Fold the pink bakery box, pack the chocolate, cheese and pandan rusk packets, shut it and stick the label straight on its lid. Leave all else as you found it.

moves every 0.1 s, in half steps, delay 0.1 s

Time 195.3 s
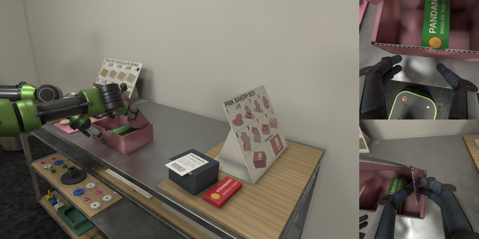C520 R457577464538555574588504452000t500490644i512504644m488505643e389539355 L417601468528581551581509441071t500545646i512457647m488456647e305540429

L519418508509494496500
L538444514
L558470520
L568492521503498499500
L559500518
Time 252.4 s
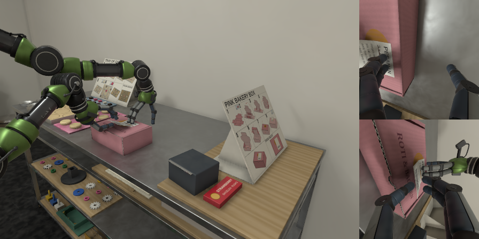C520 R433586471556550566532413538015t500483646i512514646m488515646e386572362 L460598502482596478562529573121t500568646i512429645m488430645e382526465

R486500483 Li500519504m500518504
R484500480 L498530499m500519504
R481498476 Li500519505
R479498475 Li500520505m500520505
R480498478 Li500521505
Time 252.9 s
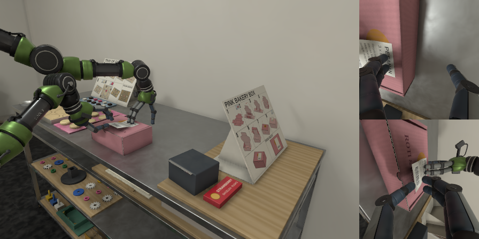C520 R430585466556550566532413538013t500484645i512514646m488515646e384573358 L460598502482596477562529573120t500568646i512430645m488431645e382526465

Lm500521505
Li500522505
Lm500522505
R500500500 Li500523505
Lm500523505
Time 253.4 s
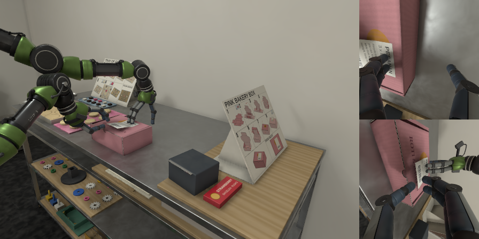C520 R427585463556550566532413538013t500484645i512514646m488515646e383573355 L460598502482596477562529573119t500568646i512431646m488431646e383525465

R504498497 Li500524504
R524486481 Lm500524504
R549470460 Li500525504
R571458443 Lm500524504
R577454437 Li500525504m500524504
R560466453
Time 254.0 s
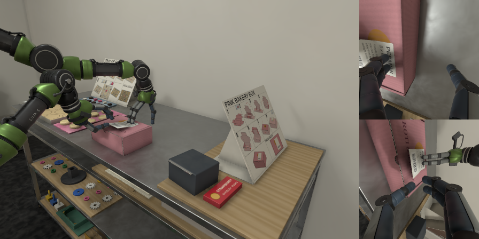C520 R435580457555550567532413538013t500484645i512514646m488515646e383573354 L460598502481596477562529573118t500568646i512433646m488433646e383525465

Lm500524504
Li500525504
R503498499
Lm500524504
Li500526504
Lm500525504
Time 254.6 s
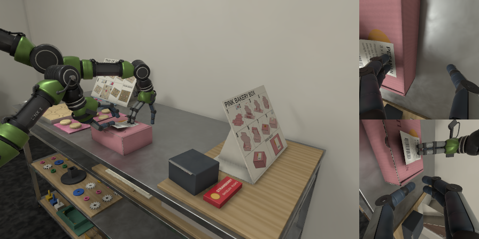C520 R441577452556550566532413538013t500484645i512514646m488515646e384573353 L460598502481596477562530573117t500568646i512433646m488433646e383525465

hold
R503502504
hold
R504502505 Li500526504
R503502504
hold
Li500527505m500526505
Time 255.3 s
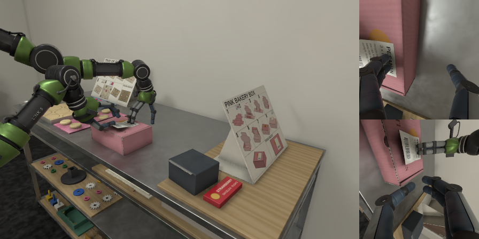C520 R441577452556550566532413538013t500484645i512514646m488515646e384573353 L460598502481596477562530573117t500568646i512433646m488433646e383525465

hold
L498524499512500491500
L493506492516500488500i500527504
L483492482523500483500m500525504
L471482466531498476500m500523503
L463486460535498473500i500521502
L469506465i500514501m500513501
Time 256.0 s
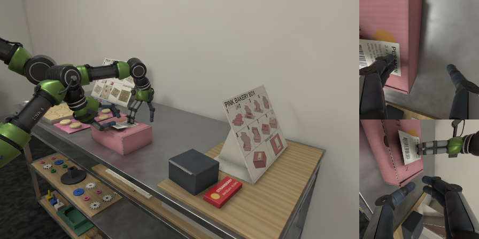C520 R442577453556550566532414539013t500484645i512514646m488515646e384574353 L458595500486598484563521575107t500568646i512444649m488444649e376538460

L478526477i500505500m500504500
Li500497500m500496500
Li500490500m500489500
Li500486500m500485500
Li500482499m500481499
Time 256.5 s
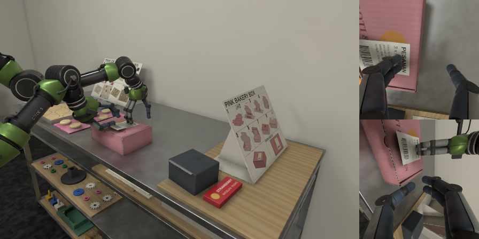C520 R441577453556550566532413538013t500484645i512514646m488515646e384573353 L455592496494600493564509576095t500568646i512456649m488456649e369547455

Li500479498m500478498
L490532490506500497500i500481497m500479497
Li500486498m500485497
L490526493i500490498m500490497
L492522494m500496498
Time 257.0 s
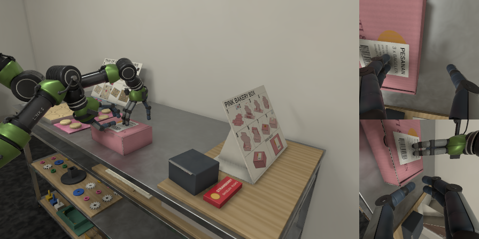C520 R442577453556550566532413539013t500484645i512514646m488515646e384574353 L455594496494600493564510576120t500568646i512431646m488430646e368548454

L493520496i500501500m500501500
L493522496i500503501m500503501
R498500499 Li500505502m500504502
L493524496i500507502m500506502
Li500509503m500508503
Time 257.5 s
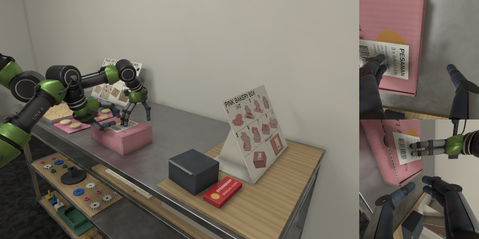C520 R441577453556550566532413538013t500484645i512514646m488515646e384573353 L455595496494600493564509577125t500568646i512426644m488426644e368548454

Li500510503m500509503
Li500512504m500511504
Li500513504m500512504
Li500514504m500513504
Li500516504m500514504
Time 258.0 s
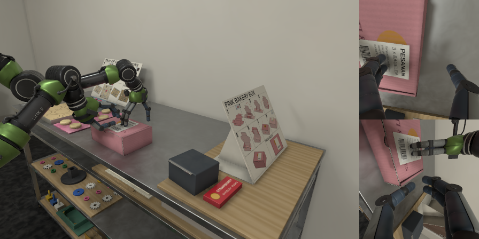C520 R441577453556550566532413538013t500484645i512514646m488515646e384573353 L455595496493599492564511576124t500568646i512427644m488427644e368548454

L492518494i500517505m500516505
L486502488i500518505m500516505
L477490476507500495500i500518505m500517505
L464490460506500497500i500517504m500515504
L458496455i500512502m500511502
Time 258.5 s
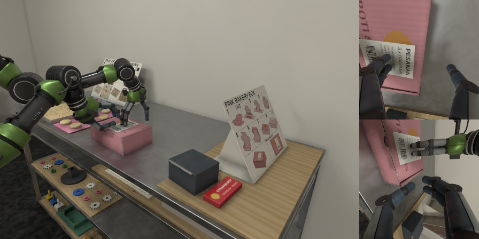C520 R442577453556550566532414539013t500484645i512514646m488515646e384574353 L453594494493599492564510577112t500568646i512438648m488438648e367549453

L465512463i500505501m500504501
L477522479i500498500m500497500
L490524490i500495500m500494499
Li500491499m500492498
Li500488499m500492498
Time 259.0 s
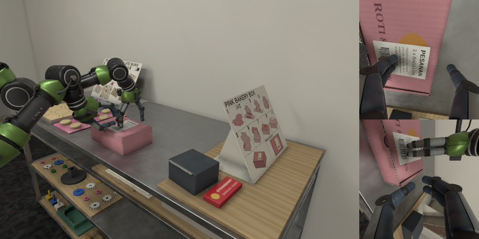C520 R441577453556550566532413538013t500484645i512514646m488515646e384573353 L449593489494600494564509577106t500568646i512448649m488441649e362554450

Li500485498m500494498
Li500485498
Li500491499
L493516496
L495520497
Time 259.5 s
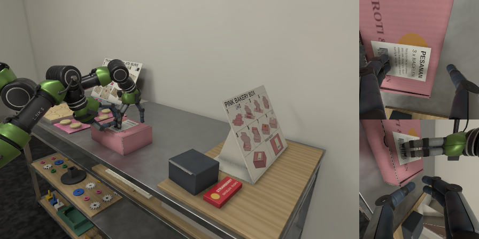C520 R441577453556550566532413539013t500484645i512514646m488515646e384574353 L449595489493599493564510576119t500568646i512430646m488433646e362554450

L495522497i500501500
hold
L494522494i500503501
L494524494i500504501m500503503
Li500505501m500504503
